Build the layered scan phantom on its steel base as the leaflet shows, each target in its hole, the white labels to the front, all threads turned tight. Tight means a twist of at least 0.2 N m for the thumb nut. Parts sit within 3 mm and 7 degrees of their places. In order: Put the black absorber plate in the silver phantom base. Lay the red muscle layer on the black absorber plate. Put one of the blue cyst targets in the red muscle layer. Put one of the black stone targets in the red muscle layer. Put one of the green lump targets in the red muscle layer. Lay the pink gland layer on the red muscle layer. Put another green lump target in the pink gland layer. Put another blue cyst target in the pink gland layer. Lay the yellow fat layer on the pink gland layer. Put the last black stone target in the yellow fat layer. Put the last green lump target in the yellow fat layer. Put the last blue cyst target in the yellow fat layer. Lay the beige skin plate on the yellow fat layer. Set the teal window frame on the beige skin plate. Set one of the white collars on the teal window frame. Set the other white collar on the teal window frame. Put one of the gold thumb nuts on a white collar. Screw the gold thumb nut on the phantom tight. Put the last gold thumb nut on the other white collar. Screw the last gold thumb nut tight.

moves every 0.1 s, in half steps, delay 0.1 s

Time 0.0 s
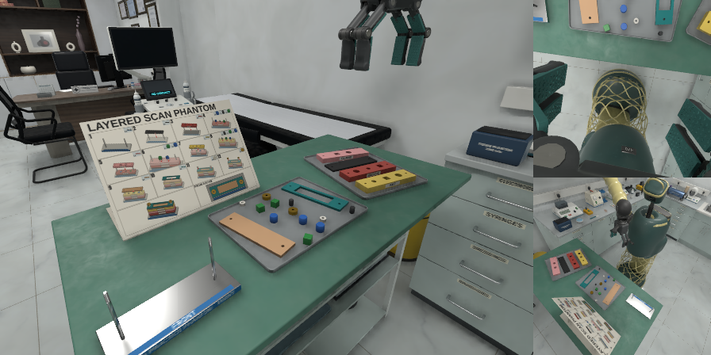C527 R549511372500600499587501550112e667438383

hold
R500500500
R500502500e499492503
Re498482505
Re496476506
Re494472507
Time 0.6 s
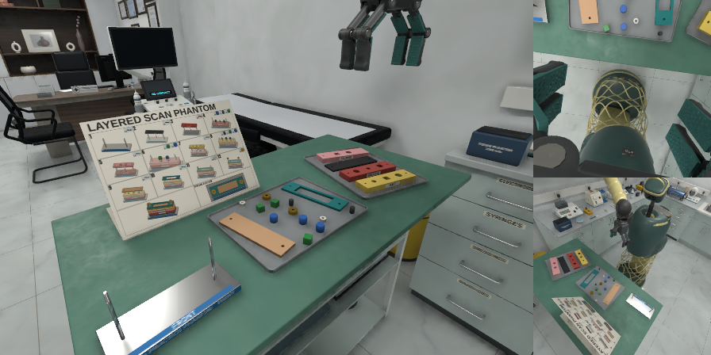C527 R549511372500600499587501549112e667436383

Re494470507
Re494468507
Re494470507
R500498500e494474507
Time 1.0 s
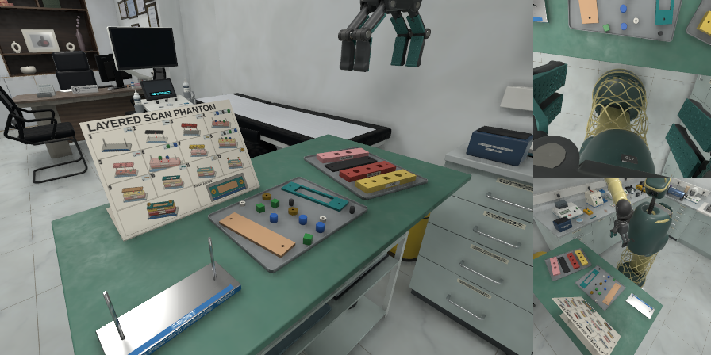C527 R549511372500600499587501549112e665430385

Re495482504
R500498500
hold
hold
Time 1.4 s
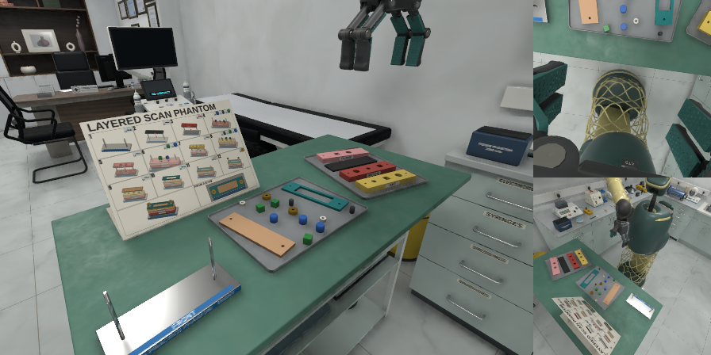C527 R549511372500600499587501549112e664426386

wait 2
B500500502
B501500511
B502500526
R497502497 B503500541
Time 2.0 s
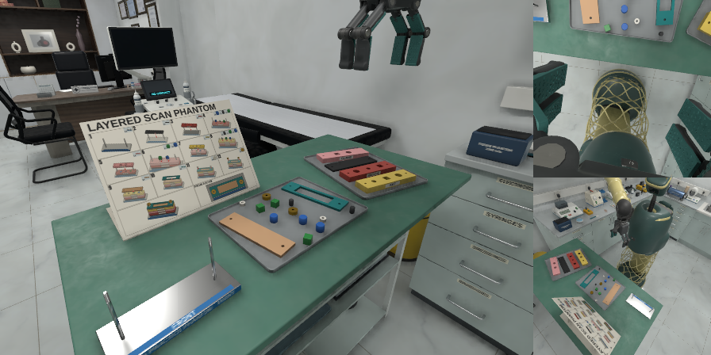C527 R548511371500600499586501551112e663426386

B503500554
R497500497 B504500564
B505500570
B505500572
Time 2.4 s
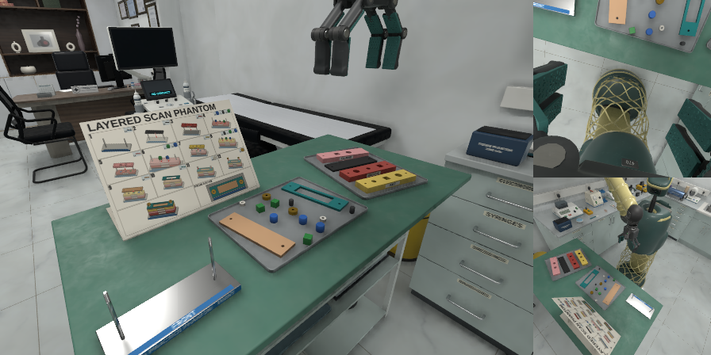C527 R533511357500600499578501563112e645426389

R497500499 B504500571
B504500567
B504500559
B504500548
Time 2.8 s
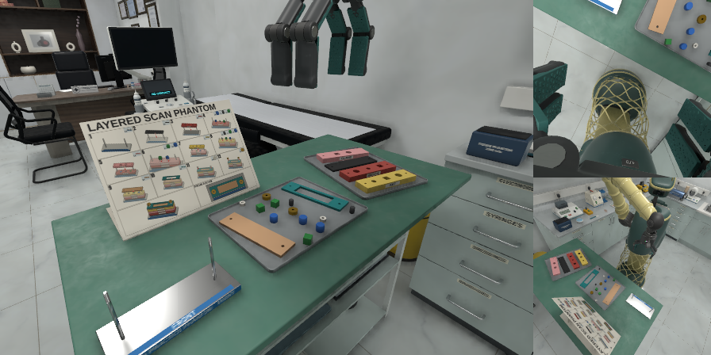C527 R517511334500600499563501578112e619426389

R502500504 B503500534
B501500519
hold
R504498500
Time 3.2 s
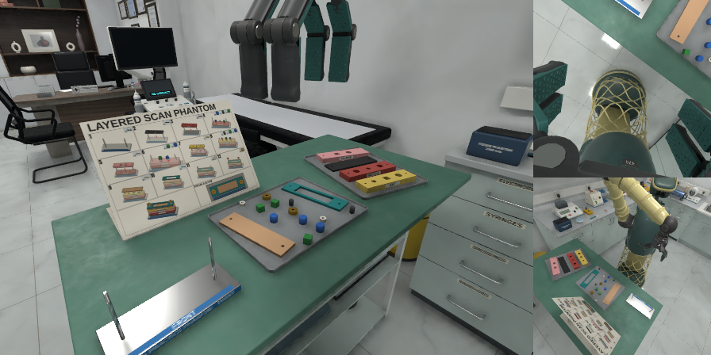C527 R510511321501600499554500584112e606426387

hold
hold
hold
hold
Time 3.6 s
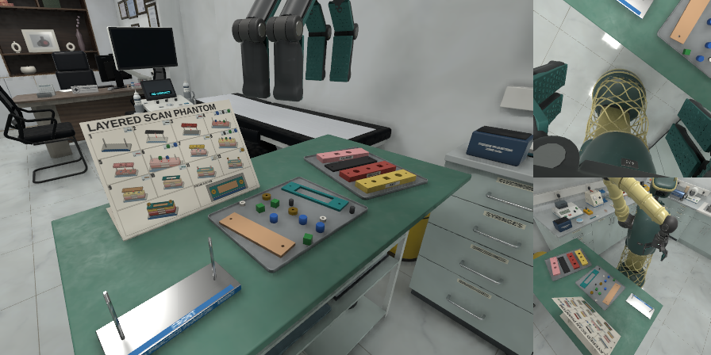C527 R510511321500600499554501584112e606426387

R515516535500494500500
R527534575500488500494e533520562
R540544605500484500500e545532585
R544548614500482500493e552540591
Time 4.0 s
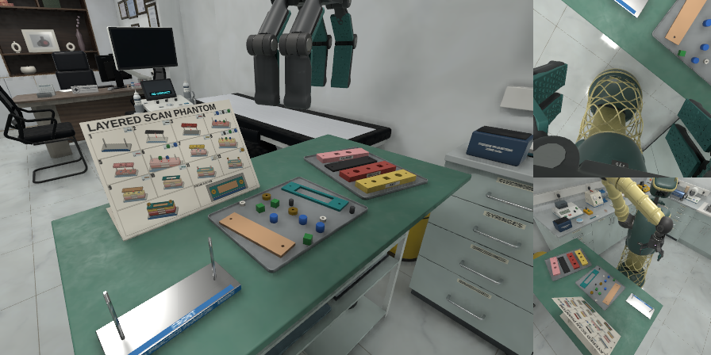C527 R513515328500600499550500586109e610427393

R544552614500480500500e556544591
R544552614502480499496e559546588
R545552618502480499500e561550583
R545552618502480499497e564554579
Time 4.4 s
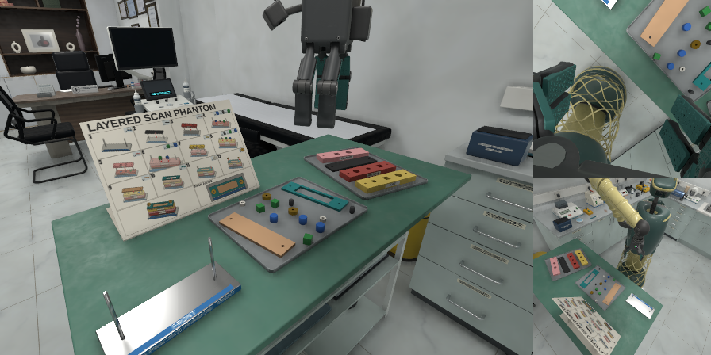C527 R523526353500600499537501593098e622437413

R545550618502480499500e567558576
R545550616502482499496e569560571
R543552617502482499500e569564566
R543552617502480499497e571566559
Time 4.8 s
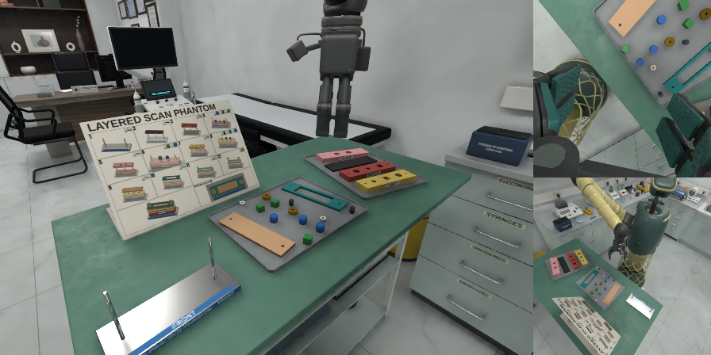C527 R533537379500600499523501597091e637450431

R545552618502480499500e573568554
R545552618504482500497e573570549
R545550618504482500500e573570543
R543552617502480499496e570570538
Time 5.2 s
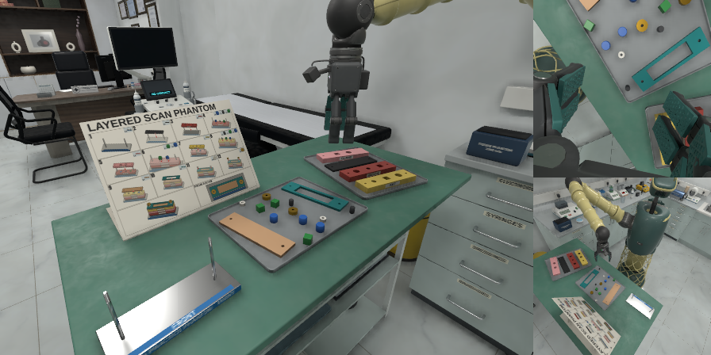C527 R543549404500600499509501600085e653465443

R543552617502480499500e568570532
R544552618504480498497e566570528
R545550618504480498500e564568523
R545550618502482499496e562566517
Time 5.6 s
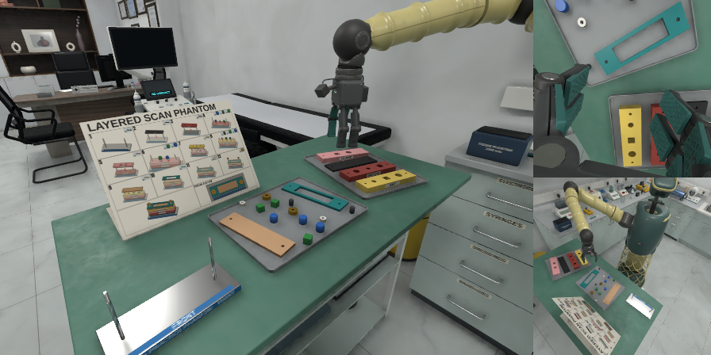C527 R552561429500600499494501600078e668481451

R545552618502482499500e556562513
R544550618502480499497e550558509
R544550618502480499500e544554507
R543550617504482498497e537550506
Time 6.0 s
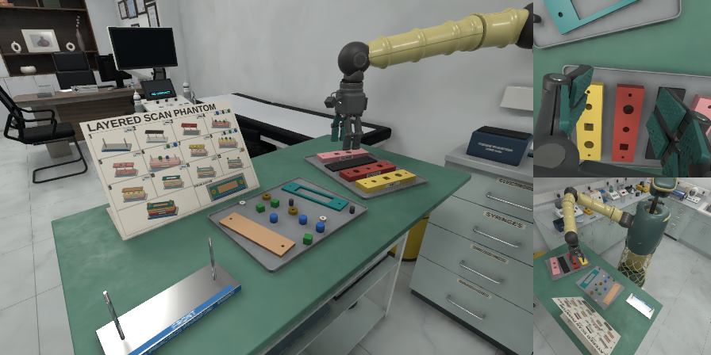C527 R562572454500600499479501598070e680495454

R542546608504482498500
R538542599502484499500
R531534583503486501500
R524526566503490501500
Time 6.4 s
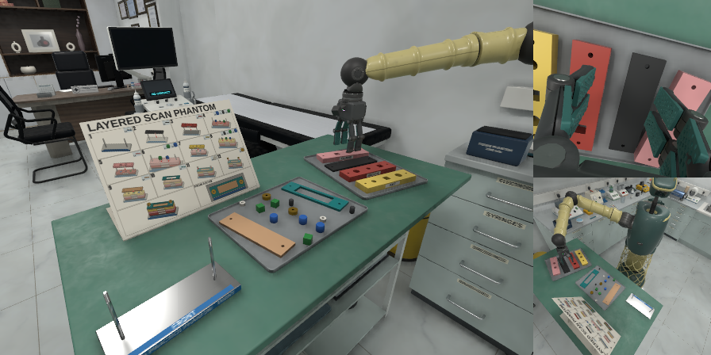C527 R571583477500600499466501594067e687505455

R514512538504494498500
hold
hold
hold
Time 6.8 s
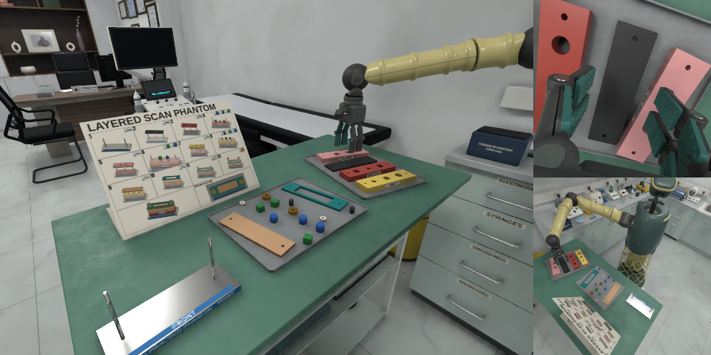C527 R575587486500600500461500592067e688507455

hold
hold
R497498499
hold
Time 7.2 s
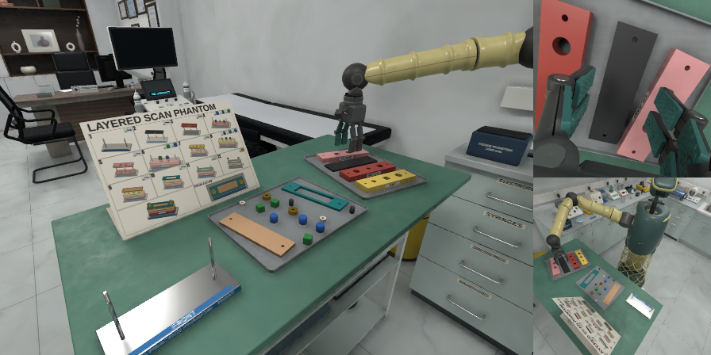C527 R575587486500600500461500592067e688507455

hold
hold
hold
R505512502500500500488
